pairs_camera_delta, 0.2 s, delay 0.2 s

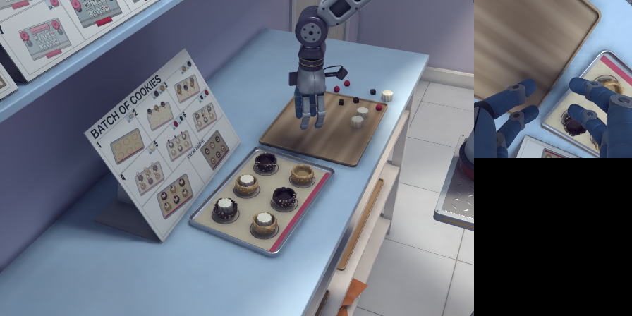R 184 -103 1405, 4 80 60, 12 59 -80, 38, tips 18 -27 146, 18 27 146, -18 26 146, -18 -26 147. Camera 1743, -5 -80 -60

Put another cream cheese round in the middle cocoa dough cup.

position x=+79 y=-40 z=+53 rotation rx=+0.3 ry=+0.1 rz=-0.2 grip=-1 index index_x=+0 index_y=+0 index_z=+0 middle middle_x=+0 middle_y=+0 middle_z=+0 ring ring_x=+0 ring_y=+0 ring_z=+0
